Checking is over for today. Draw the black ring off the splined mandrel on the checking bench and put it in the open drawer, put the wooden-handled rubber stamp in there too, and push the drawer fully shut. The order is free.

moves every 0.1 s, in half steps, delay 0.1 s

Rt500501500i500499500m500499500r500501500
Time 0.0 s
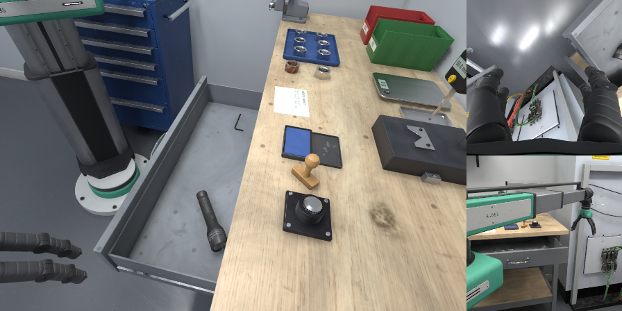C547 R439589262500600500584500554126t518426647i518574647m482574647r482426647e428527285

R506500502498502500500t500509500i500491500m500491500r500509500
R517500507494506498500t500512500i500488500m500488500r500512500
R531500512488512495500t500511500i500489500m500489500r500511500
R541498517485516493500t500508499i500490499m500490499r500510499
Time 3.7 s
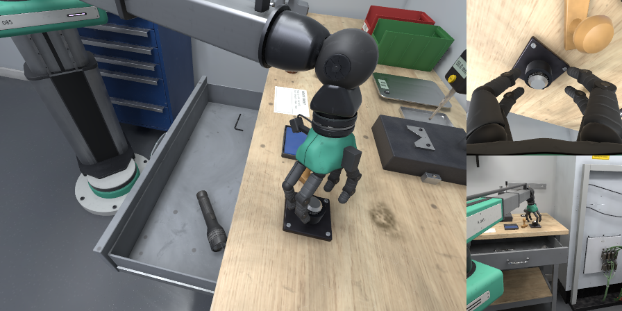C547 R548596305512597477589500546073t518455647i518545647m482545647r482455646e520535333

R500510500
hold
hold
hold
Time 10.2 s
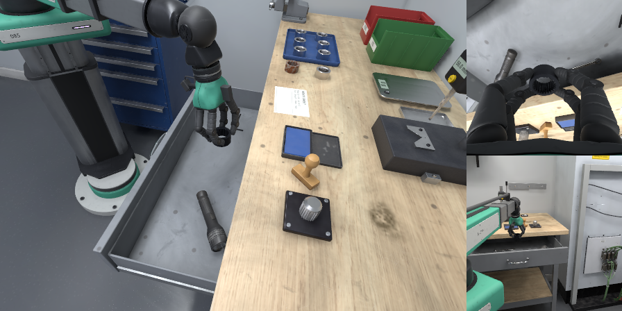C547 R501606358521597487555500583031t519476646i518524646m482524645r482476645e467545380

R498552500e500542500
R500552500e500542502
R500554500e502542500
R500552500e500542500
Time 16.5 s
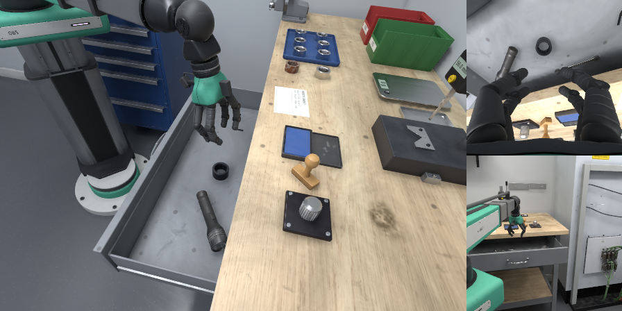C547 R501601358522596485555500583051t518467647i518534647m482533647r482466647e466543381

R500480500e502478498
R500494500
hold
hold
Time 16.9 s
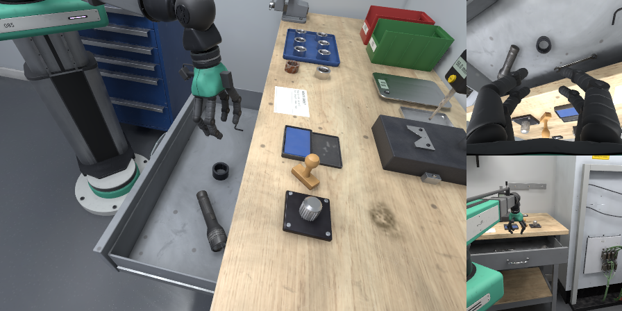C547 R501597358521597486555500583051t518467647i518534647m482533647r482466647e467537380

hold
R511496493496500496500t500497500i500503500m500503500r500497500
R525494484495500492500t500495500i500504500m500505500r500496500
R538492475493500489500t500496500i500504500
R549488466491500487500
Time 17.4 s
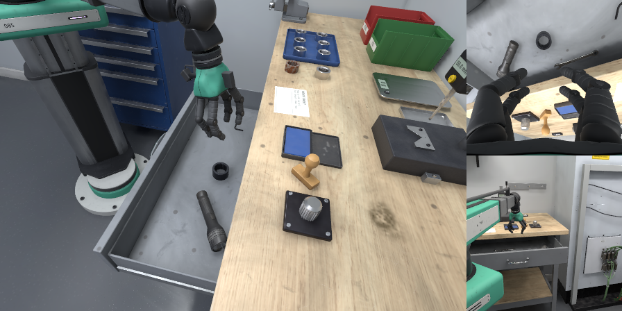C547 R504596356525596484555500583055t518464647i518535647m482535647r482464647e468538380

R559486461489500485500
R566488457491500487500
R568494453495500492500
R568498453
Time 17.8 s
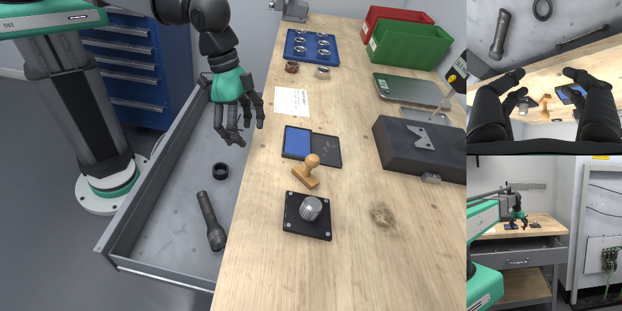C547 R517594348534592478555500583059t518462647i518538647m482538647r482462647e475537375

R562498457
R555498462
R542500471
R530500480
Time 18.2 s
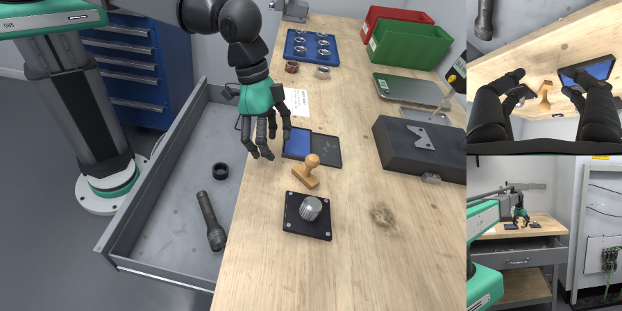C547 R531593338535591477555500583059t518462647i518538647m482538647r482462647e488537366

R515498489
R504498496
hold
hold
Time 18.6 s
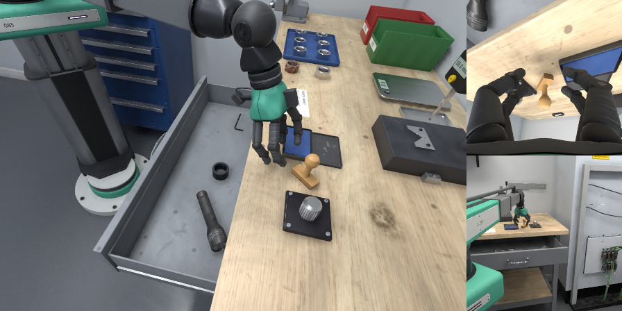C547 R535593335535591477555500583059t518462647i518538647m482538647r482462647e492537363

R517500489t500504500i500496500m500496500r500504500
R534500477t500505500i500495500m500495500r500505500
R547502468t500505500i500495500m500495500r500505500
R551500466t500505500i500495500m500495500r500505500
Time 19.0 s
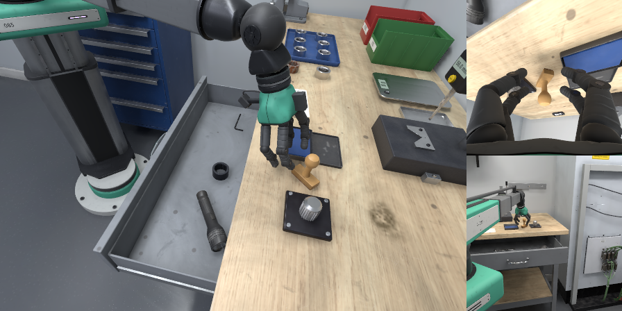C547 R540593332535591477555500583052t518466647i518534647m482535647r482466647e496537361

R547500468t500505500i500495500m500494500r500506500
R536500473t500506500i500495500m500494500r500506500
R519500485t500506500i500495500m500494500r500506500
R506500496t500506500i500495500m500494500r500506500
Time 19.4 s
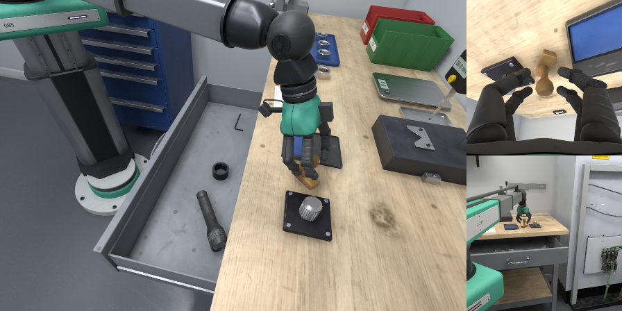C547 R549593326535591477555500583041t518472647i518529647m482529647r482472647e506537354

Rt500506500i500495500m500494500r500506500
Rt500506500i500495500m500494500r500506500
Rt500506500i500495500m500494500r500506500
Rt500506500i500495500m500494500r500506500
